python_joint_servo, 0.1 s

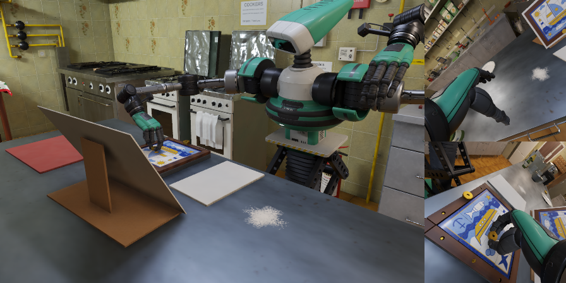R joints 85 64 -73 73 122 -93 -89, 501 -346 47, -1 3 -100, -16 99 3, 18, tips 15 29 124, 24 62 125, 6 62 125, -10 40 61, -21 39 55. L joints 101 99 -46 126 96 -87 29, 379 366 307, 16 0 -99, -99 0 -16, 96, tips 15 12 123, 21 -106 124, 4 -106 125, -13 -107 122, -28 -104 102. Torso joints 220. Base. Camera 1163 598 468, -68 -65 -34, -69 72 -1
right.servo_j([1.485, 1.113, -1.278, 1.275, 2.123, -1.621, -1.555])
right.gripper.move(0.018)
right.move_thumb(0.015, 0.029, 0.124)
right.move_index(0.024, 0.062, 0.125)
right.move_middle(0.006, 0.062, 0.125)
right.move_ring(-0.010, 0.040, 0.061)
right.move_little(-0.021, 0.039, 0.055)
left.servo_j([1.769, 1.734, -0.800, 2.196, 1.669, -1.523, 0.507])
left.gripper.move(0.096)
left.move_thumb(0.015, 0.012, 0.123)
left.move_index(0.021, -0.106, 0.124)
left.move_middle(0.004, -0.106, 0.125)
left.move_ring(-0.013, -0.107, 0.122)
left.move_little(-0.028, -0.104, 0.102)
torso.move(0.220)
base.move(0.000, 0.000, 0.000)

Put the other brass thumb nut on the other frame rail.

right.servo_j([1.497, 1.112, -1.269, 1.271, 2.124, -1.639, -1.547])
right.gripper.move(0.003)
right.move_thumb(0.016, 0.045, 0.119)
right.move_index(0.022, 0.053, 0.123)
right.move_middle(0.005, 0.054, 0.122)
right.move_ring(-0.010, 0.040, 0.058)
right.move_little(-0.021, 0.039, 0.053)
